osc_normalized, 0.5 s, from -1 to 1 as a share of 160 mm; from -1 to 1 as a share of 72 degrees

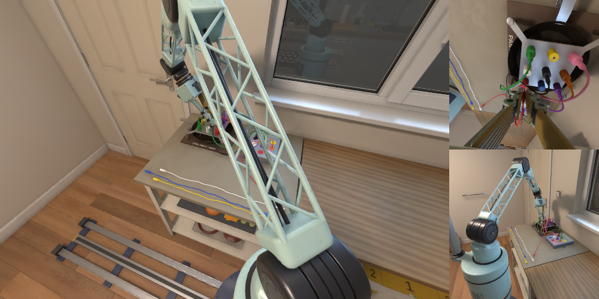R 782 -231 954, -47 -33 -82, 60 -80 -2, 10. Base. Camera 48 166 1560, 60 -38 -71, -54 -84 0

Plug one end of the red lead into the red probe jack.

[-0.002, -0.001, -0.054, 0.000, 0.000, 0.000, 1.00, 0.000, 0.000, 0.000]
